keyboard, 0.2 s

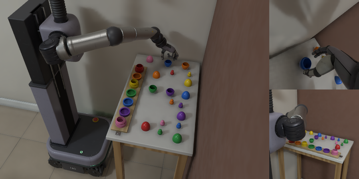R 202 919 1206, 0 100 0, 100 0 -6, 53, tips 12 7 105, 20 72 105, 5 72 106, -8 34 55. Base. Camera 1796, 0 70 72, 100 0 0

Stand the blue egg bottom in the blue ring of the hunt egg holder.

> f19
